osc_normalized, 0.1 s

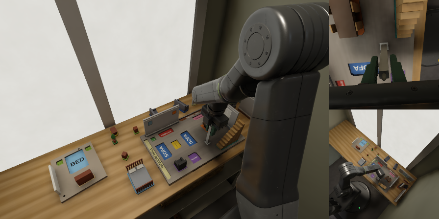R 433 -214 107, 0 -1 -100, -100 5 0, 21. Base. Camera 123 221 731, 60 -38 -70, -55 -84 -2

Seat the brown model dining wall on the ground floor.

[-0.002, -0.007, 0.150, 0.002, 0.000, 0.007, 0.61, 0.000, 0.000, 0.000]
